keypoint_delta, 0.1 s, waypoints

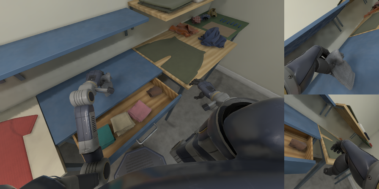R 326 538 392, -14 89 44, -27 -47 84, 72, tips 15 3 124, 21 90 125, 4 91 125, -12 91 121, -28 93 108. L -235 475 422, -4 87 49, 7 49 -87, 6, tips 19 -45 121, 20 -68 126, 4 -64 125, -13 -61 122, -27 -62 109. Base. Head -18 56. Camera 1431, 0 83 56, 100 0 0

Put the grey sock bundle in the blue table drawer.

R500500500501501496499498504t500499500i500500500m500500500r500500500l499500500 L525500501496497504496504494t501473484i500522493m501510495r500500500 B500500500 E501500
